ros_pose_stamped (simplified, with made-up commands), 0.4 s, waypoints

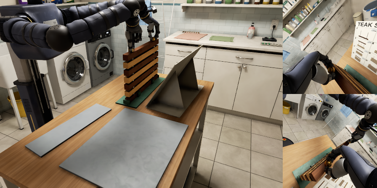R 565 -59 294, 0 0 -100, -15 99 0, 19, tips 15 30 124, 24 64 126, 6 63 125, -10 40 65, -21 39 59. L 645 210 294, 0 0 -100, -60 -80 0, 19, tips 15 -29 124, 23 -63 125, 6 -63 124, -10 -40 64, -21 -39 57. Base. Camera 788 -1030 550, -16 87 -46, 99 17 -1
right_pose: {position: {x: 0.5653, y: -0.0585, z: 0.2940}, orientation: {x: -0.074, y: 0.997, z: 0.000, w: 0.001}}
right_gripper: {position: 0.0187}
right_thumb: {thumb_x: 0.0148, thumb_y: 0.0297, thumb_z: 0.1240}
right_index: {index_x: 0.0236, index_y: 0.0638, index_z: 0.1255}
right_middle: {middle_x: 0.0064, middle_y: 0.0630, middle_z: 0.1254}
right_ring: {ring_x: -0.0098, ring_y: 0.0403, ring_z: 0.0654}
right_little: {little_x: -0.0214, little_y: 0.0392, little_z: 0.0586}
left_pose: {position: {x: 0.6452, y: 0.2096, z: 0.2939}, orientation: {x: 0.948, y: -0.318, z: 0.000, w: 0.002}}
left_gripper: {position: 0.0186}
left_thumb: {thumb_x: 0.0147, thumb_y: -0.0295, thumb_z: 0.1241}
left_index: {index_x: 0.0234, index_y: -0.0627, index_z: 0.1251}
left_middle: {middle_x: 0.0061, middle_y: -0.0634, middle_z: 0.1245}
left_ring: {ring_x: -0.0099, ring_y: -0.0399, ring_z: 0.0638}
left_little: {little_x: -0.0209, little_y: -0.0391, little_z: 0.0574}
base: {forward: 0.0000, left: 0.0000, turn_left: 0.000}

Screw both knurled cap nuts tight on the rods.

right_pose: {position: {x: 0.5657, y: -0.0584, z: 0.2937}, orientation: {x: 0.026, y: 1.000, z: -0.001, w: 0.001}}
right_gripper: {position: 0.0030}
right_thumb: {thumb_x: 0.0168, thumb_y: 0.0430, thumb_z: 0.1209}
right_index: {index_x: 0.0228, index_y: 0.0555, index_z: 0.1235}
right_middle: {middle_x: 0.0063, middle_y: 0.0555, middle_z: 0.1227}
right_ring: {ring_x: -0.0097, ring_y: 0.0402, ring_z: 0.0610}
right_little: {little_x: -0.0200, little_y: 0.0393, little_z: 0.0550}
left_pose: {position: {x: 0.6456, y: 0.2105, z: 0.2937}, orientation: {x: 0.911, y: -0.412, z: -0.001, w: 0.002}}
left_gripper: {position: 0.0036}
left_thumb: {thumb_x: 0.0159, thumb_y: -0.0439, thumb_z: 0.1202}
left_index: {index_x: 0.0225, index_y: -0.0568, index_z: 0.1234}
left_middle: {middle_x: 0.0061, middle_y: -0.0590, middle_z: 0.1230}
left_ring: {ring_x: -0.0099, ring_y: -0.0401, ring_z: 0.0590}
left_little: {little_x: -0.0208, little_y: -0.0398, little_z: 0.0538}
